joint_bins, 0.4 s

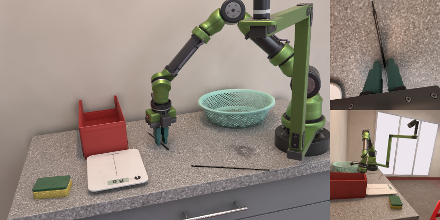R joints -12 41 20 98 -45 49 -110, 432 183 15, 15 -9 -99, -53 -85 0, 16. Camera -221 1122 540, 52 -78 -34, -84 -53 -7

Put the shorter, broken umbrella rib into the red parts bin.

128 128 128 128 128 128 128 35
